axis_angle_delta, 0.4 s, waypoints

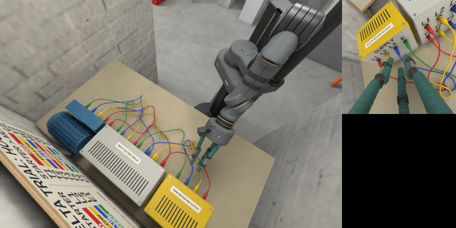R 440 456 180, 53 48 -70, 72 -69 6, 30. Base. Camera 586 518 831, -13 -43 -90, -97 25 3

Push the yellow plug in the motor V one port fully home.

position: 3.3 -5.7 -0.2; rotation: -0.84 -0.18 0.51 27.3
base: 0.0 0.0 0.0
